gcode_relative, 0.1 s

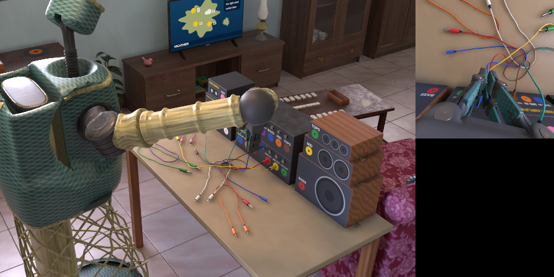R 699 -238 176, -1 0 -100, 21 98 0, 5. Base. Camera -526 -1670 1350, 49 70 -52, 83 -56 1

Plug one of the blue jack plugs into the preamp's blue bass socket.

G91 G1 X10.0 Y6.2 Z1.7 A-0.1 B-0.1 C2.9 S0.0
